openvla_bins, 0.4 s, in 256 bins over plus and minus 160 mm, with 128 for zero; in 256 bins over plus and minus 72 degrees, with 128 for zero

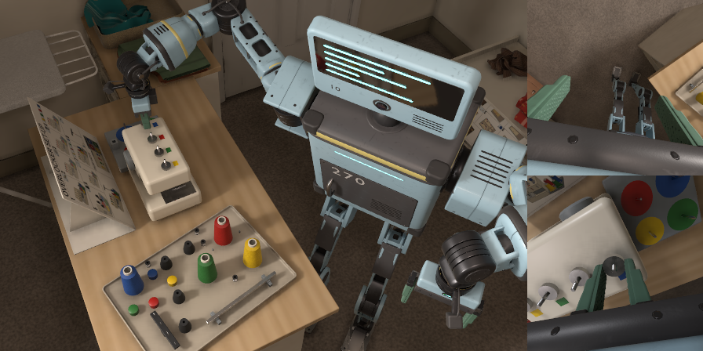R -352 -164 1642, 0 61 79, -21 -77 60, 25. L 343 267 1093, -2 61 79, -90 -36 25, 110. Base. Camera 1430, 1 -61 -79

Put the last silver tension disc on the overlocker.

128 134 136 128 128 128 43 128 128 128 128 128 128 255 128 128 128
